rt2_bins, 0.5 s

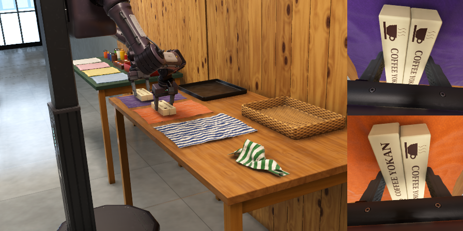R 340 -29 37, 1 34 -94, -100 3 0, 63. L 345 279 37, -1 -34 -94, 100 -4 1, 63. Base. Camera -367 -1773 588, 38 87 -30, 91 -41 -6

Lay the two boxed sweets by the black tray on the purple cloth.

0 127 130 119 128 128 128 114 127 128 119 128 128 128 114 128 128 128
